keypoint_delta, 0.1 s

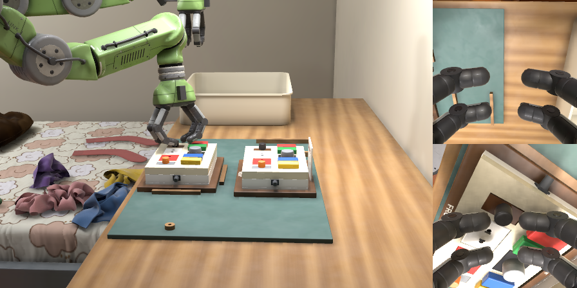R -91 363 1304, 8 98 -16, 88 0 47, 23, tips 19 -19 131, 18 20 130, -18 19 130, -18 -19 131. L -66 171 1577, 0 100 0, 10 0 99, 26, tips 18 21 131, 18 -21 131, -18 -20 130, -18 21 131. Base. Camera 430, 0 27 96, 100 2 0

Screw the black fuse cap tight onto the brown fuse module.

R500471499504499502496499497t500500501i500500500m500500500r500500500 L500500500500500504499500495i500500500m500500500r500500500 B500500500
